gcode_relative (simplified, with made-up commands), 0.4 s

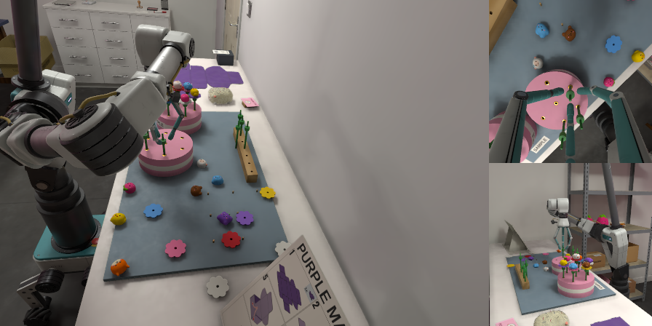R 422 -92 155, 0 0 -100, -98 -18 0, 32, tips 0 -22 199, 19 11 200, -19 11 199. Base. Camera 505 -844 652, 20 76 -62, 98 -17 11

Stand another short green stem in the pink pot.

G91 G1 X70.7 Y35.7 Z20.3 A0.1 B0.0 C-0.5 S31.7
